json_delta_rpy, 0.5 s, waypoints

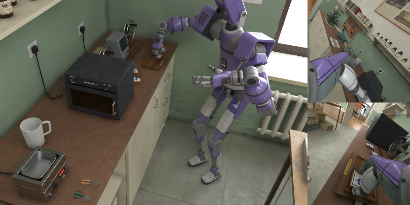R 208 -525 33, -3 5 -100, 82 58 0, 25, tips 14 18 124, 14 71 125, 6 45 62, -11 43 56. L 436 256 421, 27 -95 -17, -95 -29 11, 96, tips 15 12 123, 21 -106 124, 4 -106 125, -13 -107 122. Base. Camera 1250 1173 1205, -40 -66 -63, -87 48 4

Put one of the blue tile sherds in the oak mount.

{"right": {"position": {"x": -2.2, "y": 0.6, "z": -3.2}, "grip": 0.11, "thumb": {"thumb_x": 1.2, "thumb_y": 16.5, "thumb_z": -3.0}, "index": {"index_x": 2.5, "index_y": -16.7, "index_z": -4.0}, "middle": {"middle_x": 0.0, "middle_y": -0.8, "middle_z": 0.6}, "ring": {"ring_x": 0.0, "ring_y": 0.0, "ring_z": -0.1}}, "left": {"position": {"x": 0.2, "y": 0.0, "z": -0.3}}, "base": {"forward": 0.0, "left": 0.1, "turn_left": 0.0}}
